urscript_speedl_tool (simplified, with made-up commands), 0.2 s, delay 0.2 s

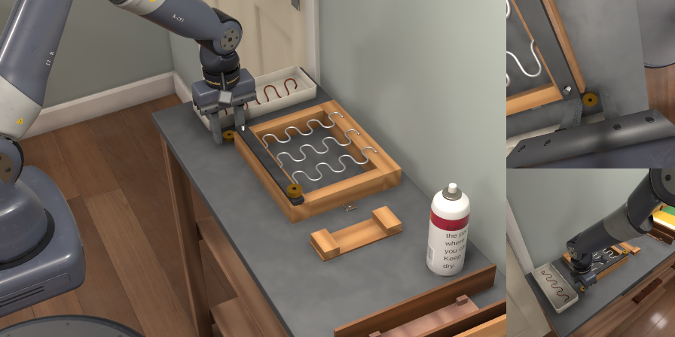R -116 967 1303, 0 100 0, -92 0 -39, 35. Camera 985, -4 63 78, 100 7 0

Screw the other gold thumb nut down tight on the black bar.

speedl(in_tool([0.000, 0.000, 0.000, 0.00, 0.00, 0.00]), a=5)
rq_move(228)
